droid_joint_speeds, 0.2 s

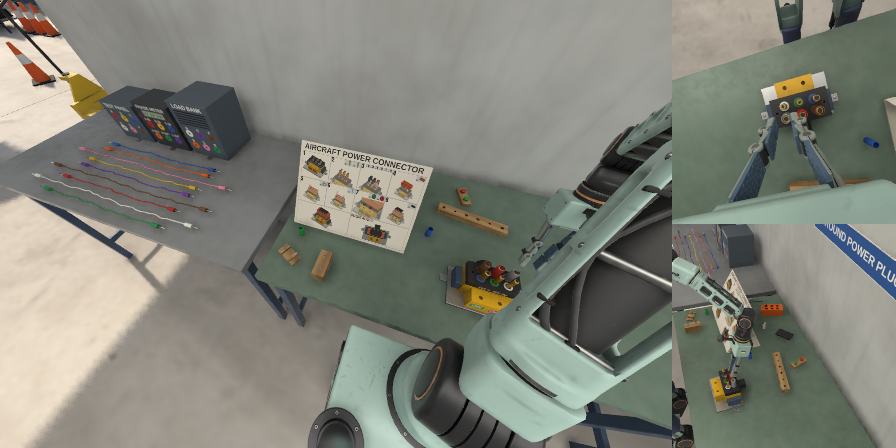R joints 15 27 -14 102 -2 64 -28, 396 -221 193, -25 -2 -97, 0 100 -2, 23. Torso joints 412. Base. Camera -11 159 698, 55 20 -81, 33 -94 0

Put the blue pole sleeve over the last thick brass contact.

[-0.02, 0.00, 0.00, 0.00, -0.01, 0.01, 0.02, 0.83, -0.001, 0.007, 0.012, 0.00]
